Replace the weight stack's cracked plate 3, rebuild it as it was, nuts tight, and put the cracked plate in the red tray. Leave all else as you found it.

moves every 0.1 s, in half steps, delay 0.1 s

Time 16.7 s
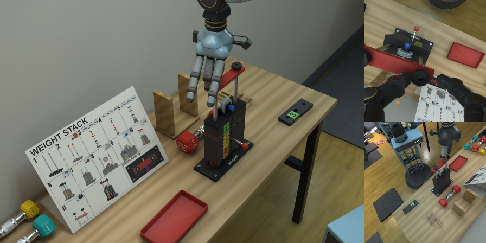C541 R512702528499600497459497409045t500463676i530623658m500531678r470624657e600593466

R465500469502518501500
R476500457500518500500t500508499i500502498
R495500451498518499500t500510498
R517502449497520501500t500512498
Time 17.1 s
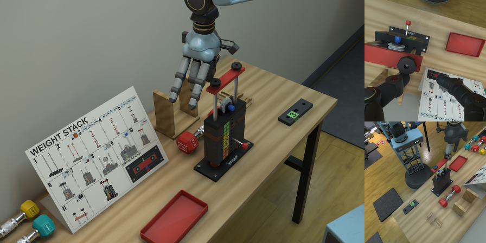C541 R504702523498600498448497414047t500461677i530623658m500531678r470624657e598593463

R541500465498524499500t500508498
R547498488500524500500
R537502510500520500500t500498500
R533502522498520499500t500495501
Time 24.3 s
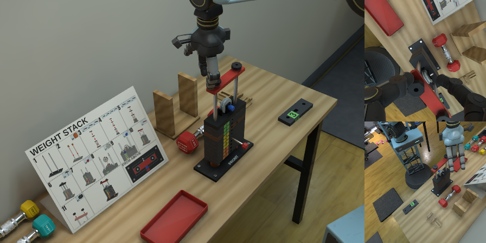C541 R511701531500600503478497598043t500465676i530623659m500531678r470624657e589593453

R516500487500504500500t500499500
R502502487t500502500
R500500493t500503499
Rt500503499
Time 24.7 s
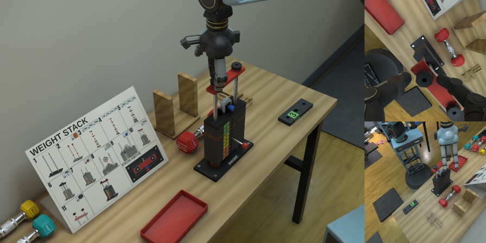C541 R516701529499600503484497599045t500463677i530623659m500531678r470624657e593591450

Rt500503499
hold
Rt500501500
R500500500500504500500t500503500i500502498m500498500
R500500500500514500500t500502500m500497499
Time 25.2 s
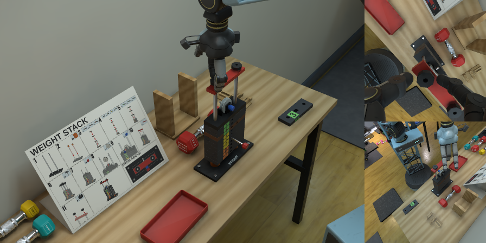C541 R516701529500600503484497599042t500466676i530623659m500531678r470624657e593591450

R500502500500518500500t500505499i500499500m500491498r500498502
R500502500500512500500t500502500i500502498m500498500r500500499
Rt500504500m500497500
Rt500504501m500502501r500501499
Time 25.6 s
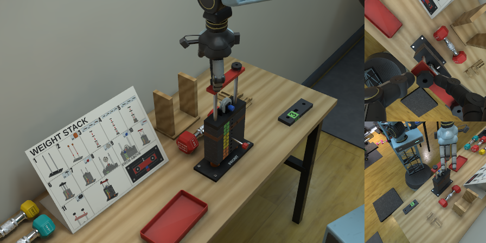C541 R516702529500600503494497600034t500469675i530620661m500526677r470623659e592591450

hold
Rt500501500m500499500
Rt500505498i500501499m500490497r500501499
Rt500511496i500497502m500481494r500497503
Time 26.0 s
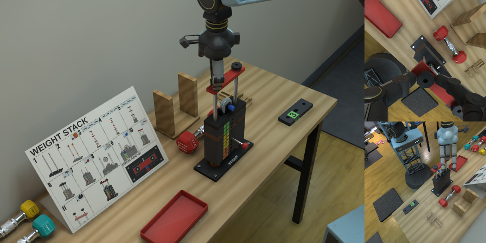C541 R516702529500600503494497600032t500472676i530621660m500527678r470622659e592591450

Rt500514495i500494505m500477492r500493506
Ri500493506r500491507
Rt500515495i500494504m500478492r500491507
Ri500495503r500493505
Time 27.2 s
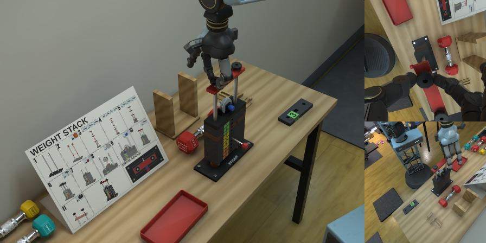C541 R515701529499600503448497586028t500473675i530602673m500524677r470604673e595591452

R502500501500416500500i500496502
R502500501500416500500
R502500501500416500500
R500500500502416501500
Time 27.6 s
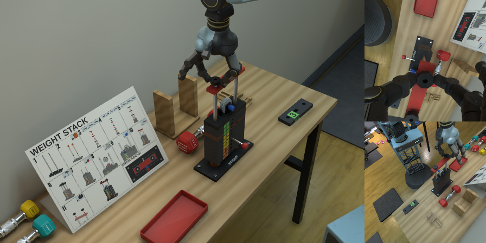C541 R515701529497600501405497531028t500473675i530596676m500524677r470601674e598591456

R500500500502416501500
R502498501501416498500
R502498501501416498500
R500500500500416500500e504502512
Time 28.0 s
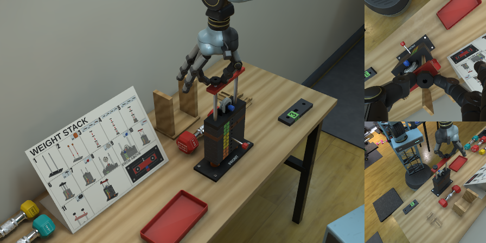C541 R516701529497600500403497476028t500473675i530595676m500524677r470601674e600591459

R500500500500416500500
R500500500500414500500
R502500501500414500500
R500498500500414500500
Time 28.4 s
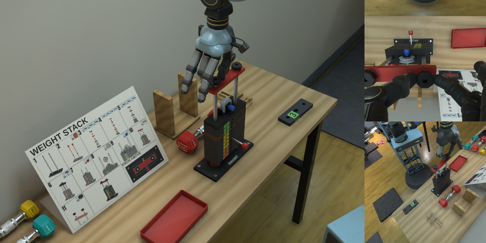C541 R516701529498600497444497417028t500473675i530595676m500524677r470601674e602592463

R500500500500412500500
R499500502502412501500
R500500500502414501500
R501498498500414500500
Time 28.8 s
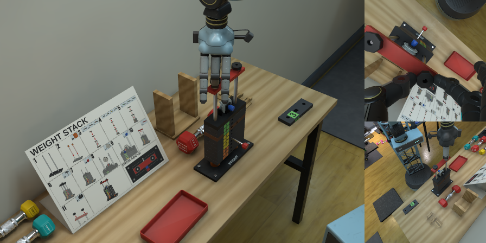C541 R515701529500600497506497400028t500473675i530595676m500524677r470601674e604593467

R500498500501412498500
R500500500500410500500
R500500500500434500500
R502500501500470500500
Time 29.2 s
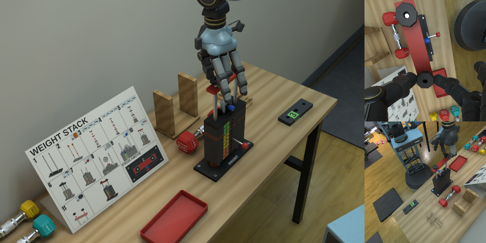C541 R516701529502600497565497424028t500473675i530595676m500524677r470601674e606594471

hold
hold
hold
R500500500
hold
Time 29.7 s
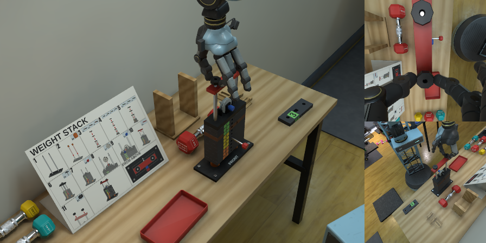C541 R516701529502600498570497429028t500473675i530595676m500524677r470601674e606594471

R500502500
hold
hold
hold
R504478501500502500500t500513496i500499500m500480493
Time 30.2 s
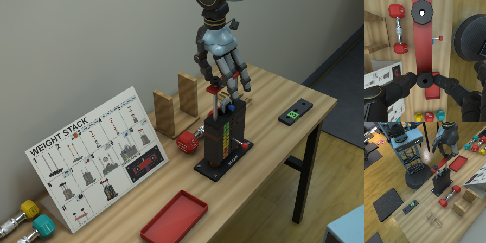C541 R516701529502600497570497429028t500473675i530595676m500524677r470601674e606594471

R514456500500506500500t500511496m500483494
R545450497500516500500t500510497m500484495
R576458498500528500500t500509497m500486496
R597482502500536500500m500487496
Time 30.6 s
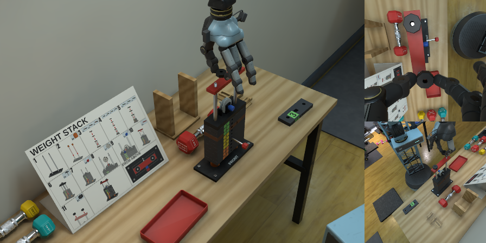C541 R524692529502600498561497421029t500473675i530594676m500525677r470601674e612589464

R605510508500542500500t500508498m500487496
R598542515498542499500m500488496
R585562516498540499500t500507498
R572580519498536499500m500488497
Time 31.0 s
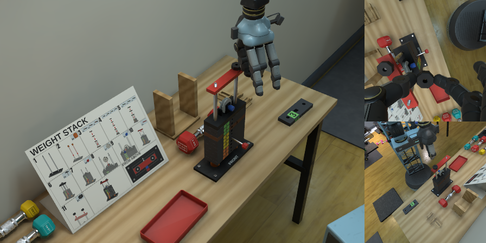C541 R543697531501600497538497407029t500473676i530594676m500525678r470601674e619586458

R562590520500532500500m500489497
R552596520500530500500
R547600520501530498500e488514533
R540602519501528498500e482518538
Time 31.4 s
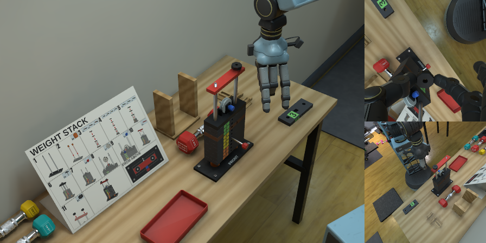C541 R557720535500600497511497401029t500473676i530594676m500525678r470601674e620588464

R534602518500526500500
R530604520500524500500
R527606521502524501500
R521608519502522501500
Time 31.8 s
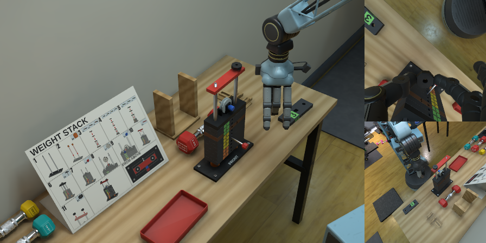C541 R563740539500600496494496400029t500473676i530594676m500525678r470601674e617592472

R519606518501518498500
R517608518501512498500
R514608519502506501500
R509606518e468556565
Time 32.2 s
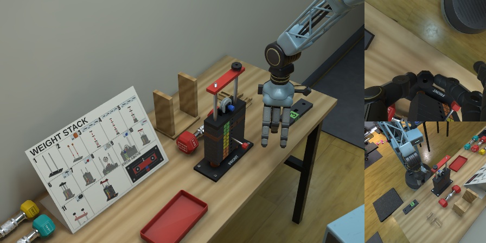C541 R567766543500600496482496402029t500473676i530594676m500525678r470601674e610604491

R508602517
R504590512
R503574507
R501552503
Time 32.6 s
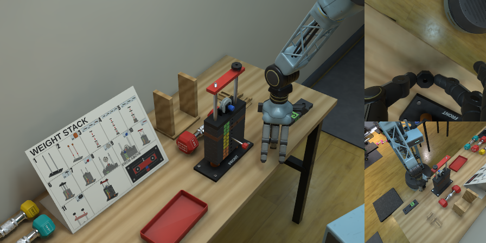C541 R569786546499600496482496402029t500473676i530594676m500525678r470601674e604616503

R497534501t500505499m500491498
R500516500t500502499m500497499
R500504500t500499500m500501500
hold
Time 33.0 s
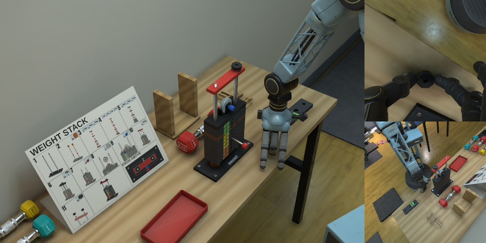C541 R569790546499600497482497402030t500473675i530594676m500526678r470601674e603619505

Rt500498500
R500502500500500500500m500500499
Rt500496500m500502499
Rt500495501
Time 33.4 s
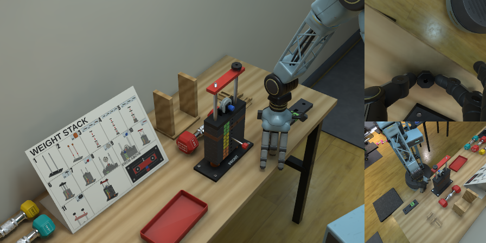C541 R568791546499600497482497402032t500472675i530594676m500528678r470601674e602619505

Rt500494501m500502500
Rm500501500
Rt500494501
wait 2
R500480500t500494501m500501500
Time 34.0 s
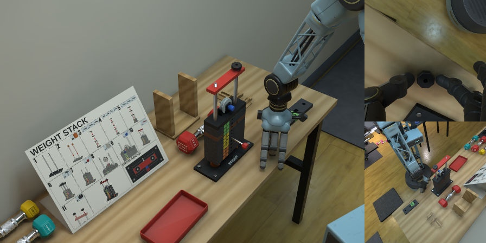C541 R568791546499600497482497402038t500468675i530594676m500530677r470601674e602619505

R501456498500504500500
R504428491500514500500t500499500i500511494r500509495
R507412483498524499500t500502500i500517491m500501500r500513491
R508404477497532501500i500517491r500517488e520436427
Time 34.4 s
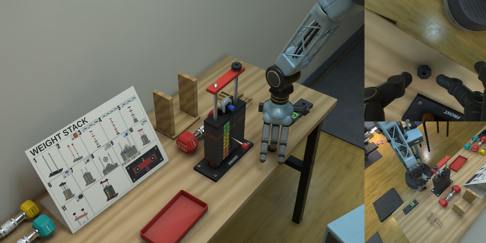C541 R569780545499600498475497403043t500464676i530599674m500530678r470606672e605613500

R508400474499538502500i500516490e518436418
R507398471500542500500i500515489
R506396473498542499500r500506495
R503396473498544499500i500507494r500505496
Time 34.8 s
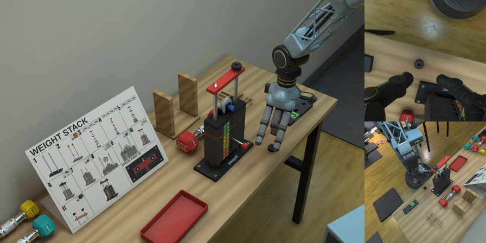C541 R571755538498600498445497416042t500466676i530621660m500531678r470616664e611596478

R501396477498544499500i500503497r500505496
R499396476497544501500r500505496
R498396477497546501500r500505496
R496396481498548499500r500504496
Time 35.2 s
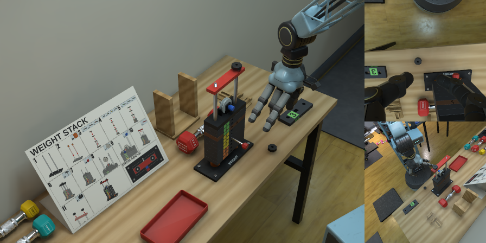C541 R571736534497600499423497436042t500466676i530624657m500531678r470621661e615588464

R493396481498550499500
R488396485498552499500r500504497
R484396487497556501500r500503497
R477398492497562501500r500504496
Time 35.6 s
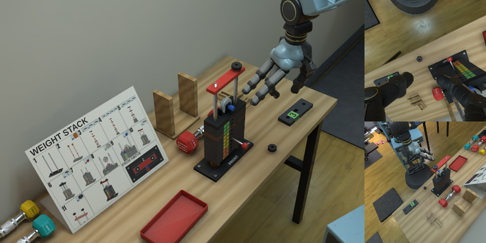C541 R568710530496600500403496475042t500466676i530624657m500531678r470623658e623582445

R471400497497566498500r500502498
R461412508498568499500r500501499
R451426515497570501500
R443448524497572501500
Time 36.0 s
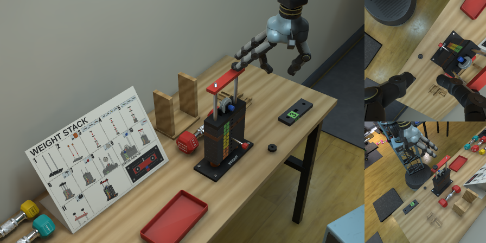C541 R561691530497600501403497525042t500466676i530624657m500531678r470625657e624581440

R433468535498572499500
R424492545500570500500
R422514551500568500500
R426532554499560502500
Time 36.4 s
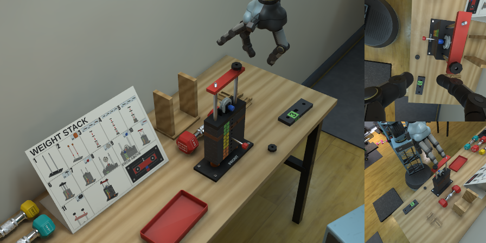C541 R547687538498600502425497567042t500466676i530624657m500531678r470625657e617583447

R434540552501548503500
R448536542502536501500
R464528529502524501500
R483516515502512501500
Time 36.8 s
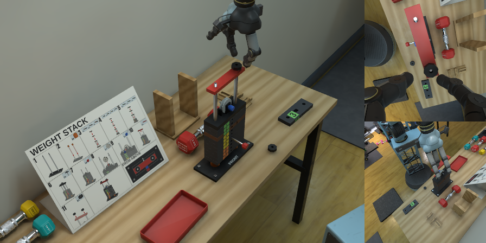C541 R534695548499600502453498588042t500466676i530624657m500531678r470625657e602590460

hold
hold
hold
R499514502
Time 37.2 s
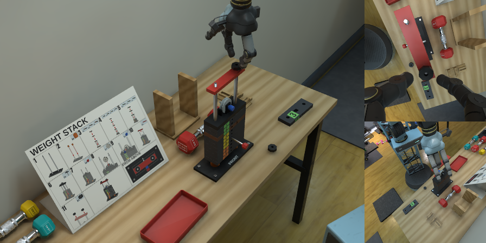C541 R533696549499600503455497589042t500466676i530624657m500531678r470625657e601591460

R499526504t500501500m500499500
R501530506t500502500m500497500
R502526504t500509498i500495504m500486497r500495504
R502516501t500502500i500501500m500499500r500501500
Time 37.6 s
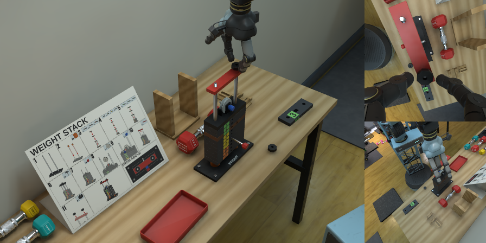C541 R533702550499600503455497589036t500468676i530624658m500527677r470624657e600592462

Rt500504500m500498501
Rt500503500i500502499m500496500r500502499
R500500500t500515495i500495504m500477492r500495504
Rt500525490i500493506m500462482r500493506
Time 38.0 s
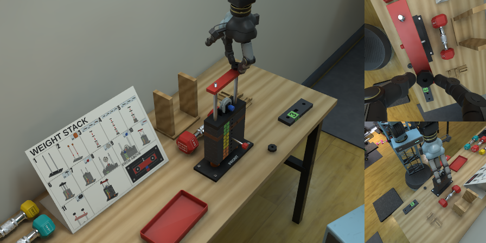C541 R533702550499600503455497589031t500471675i530625657m500526678r470625657e600592462

Rt500528488i500493506m500459478r500493506
Rt500529488i500492506m500458479r500492506
Ri500492506r500492506
Ri500492506r500492506
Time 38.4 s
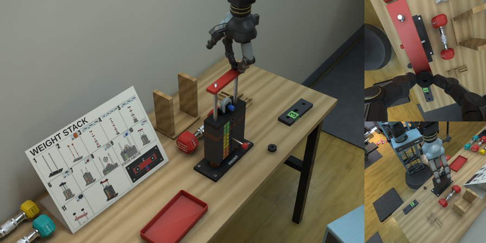C541 R533703550499600503455497589027t500473675i530615665m500523677r470616664e600592462

Ri500492505r500492505
Ri500492505r500492505
R500498500500494500500i500493504r500492505
R500498500500464500500i500493504r500492505
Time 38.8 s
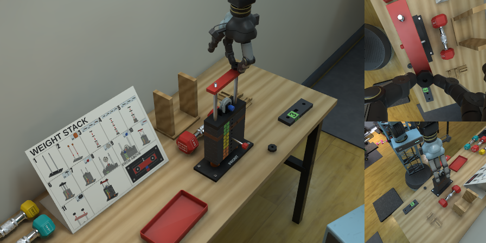C541 R533703550499600503454497589027t500473675i530606671m500524677r470606671e600592462

R500498500500432500500
R500498500500416500500i500495503r500497502
R500498500500414500500
R500498500500414500500e511500509
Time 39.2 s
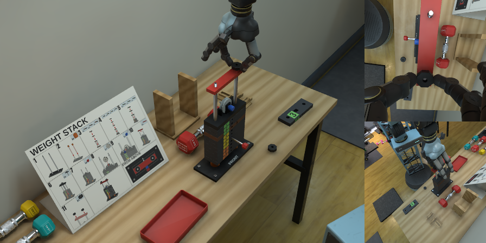C541 R533703550498600502413497549027t500473675i530599675m500523677r470600675e603592465

R500498500500414500500i500499500r500501499
R500498500500414500500
R502498501500426500500
R500498500500458500500i500498501r500498500
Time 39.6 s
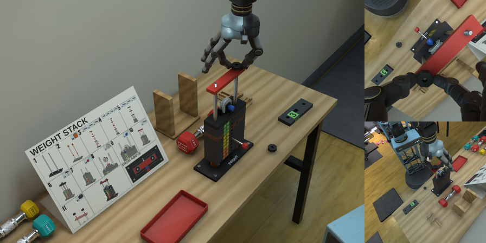C541 R533702550497600499401497490027t500474675i530598675m500524677r470601674e606592467

R500498500
Ri500497501r500496501
Rr500496502
hold
hold
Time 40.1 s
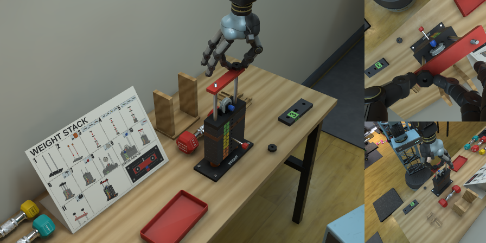C541 R533702550497600499401497484027t500473675i530595676m500524677r470596676e606592468

hold
R500496500
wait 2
R488496525500510500500t500518493m500471488
R475496548500518500500t500504499m500493498
R456496552502524501500t500501500m500502501
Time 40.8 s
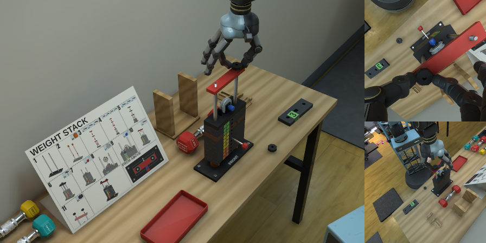C541 R532702552497600499401497489023t500473675i530595676m500519676r470595676e605593469

R441502528500524500500t500497501m500512504
R441500499500524500500t500492501i500511494m500514503r500511494
R447500482500524500500t500491501i500519489m500511501r500517491
R462500463502524501500i500520488r500517490
